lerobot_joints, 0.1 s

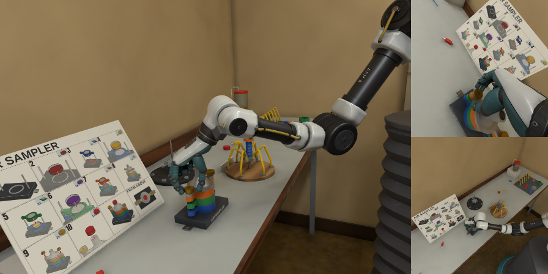R joints 27 11 84 -2 -76 19, 577 -341 110, -1 0 -100, 93 -36 -1, 32, tips 14 23 124, 23 70 125, 6 70 125, -10 41 65, -21 39 59. Torso joints 401. Base. Camera 796 371 461, -35 -90 -28, -92 38 -7
{"j1.pos": 27.4, "j2.pos": 10.8, "j3.pos": 83.6, "j4.pos": -1.9, "j5.pos": -75.8, "j6.pos": 19.0, "grip.pos": 33, "thumb_x.pos": 14.5, "thumb_y.pos": 23.3, "thumb_z.pos": 124.4, "index_x.pos": 23.4, "index_y.pos": 70.1, "index_z.pos": 125.3, "middle_x.pos": 6.2, "middle_y.pos": 70.1, "middle_z.pos": 125.0, "ring_x.pos": -10.0, "ring_y.pos": 41.1, "ring_z.pos": 65.1, "little_x.pos": -21.2, "little_y.pos": 38.8, "little_z.pos": 58.9, "t1.pos": 401.5, "forward.pos": 0.0, "left.pos": 0.0, "turn_left.pos": 0.0}

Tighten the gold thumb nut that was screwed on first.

{"j1.pos": 27.6, "j2.pos": 17.6, "j3.pos": 84.4, "j4.pos": 20.6, "j5.pos": -74.8, "j6.pos": -6.1, "grip.pos": 33, "thumb_x.pos": 14.7, "thumb_y.pos": 23.6, "thumb_z.pos": 124.4, "index_x.pos": 23.5, "index_y.pos": 69.6, "index_z.pos": 125.3, "middle_x.pos": 6.1, "middle_y.pos": 70.8, "middle_z.pos": 125.3, "ring_x.pos": -10.1, "ring_y.pos": 40.1, "ring_z.pos": 65.5, "little_x.pos": -20.6, "little_y.pos": 38.9, "little_z.pos": 59.2, "t1.pos": 401.5, "forward.pos": 0.0, "left.pos": 0.0, "turn_left.pos": 0.0}
